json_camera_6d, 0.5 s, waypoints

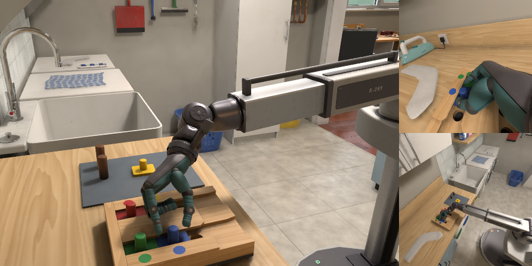R -49 165 627, 29 89 -35, -92 16 -35, 19, tips 14 22 122, 16 76 123, 6 36 85, -9 31 77, -18 32 68. Base. Camera 1339, 0 -93 -38
{"arm": {"position": [-0.049, 0.165, 0.627], "rotation": [0.256, -0.430, -0.866, -0.921, 0.164, -0.354], "gripper": 0.019, "thumb": [0.014, 0.022, 0.122], "index": [0.016, 0.076, 0.123], "middle": [0.006, 0.036, 0.085], "ring": [-0.009, 0.031, 0.077], "little": [-0.018, 0.032, 0.068]}, "base": [0.000, 0.000, 0.000]}

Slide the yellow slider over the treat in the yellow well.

{"arm": {"position": [-0.082, 0.117, 0.712], "rotation": [0.256, -0.430, -0.866, -0.921, 0.163, -0.353], "gripper": 0.010, "thumb": [0.015, 0.029, 0.121], "index": [0.016, 0.066, 0.122], "middle": [0.006, 0.035, 0.085], "ring": [-0.009, 0.031, 0.076], "little": [-0.017, 0.032, 0.069]}, "base": [0.000, 0.000, 0.000]}
